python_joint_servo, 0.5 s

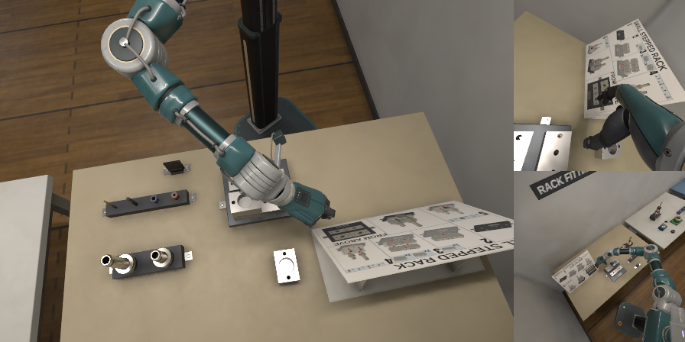R joints 35 68 -52 83 97 -42 -39, 528 -363 145, 0 0 -100, 80 60 0, 82, tips 15 -2 125, 23 95 126, 7 95 125, -10 40 66, -22 40 59. Torso joints 895. Base. Camera 629 -546 869, -32 20 -93, 63 78 -5
arm.servo_j([0.607, 1.195, -0.911, 1.456, 1.693, -0.728, -0.683])
arm.gripper.move(0.082)
arm.move_thumb(0.015, -0.002, 0.125)
arm.move_index(0.023, 0.095, 0.126)
arm.move_middle(0.007, 0.095, 0.125)
arm.move_ring(-0.010, 0.040, 0.066)
arm.move_little(-0.022, 0.040, 0.059)
torso.move(0.895)
base.move(0.000, 0.000, 0.000)

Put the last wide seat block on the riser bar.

arm.move_ring(-0.010, 0.040, 0.065)
base.move(0.014, -0.076, -0.002)
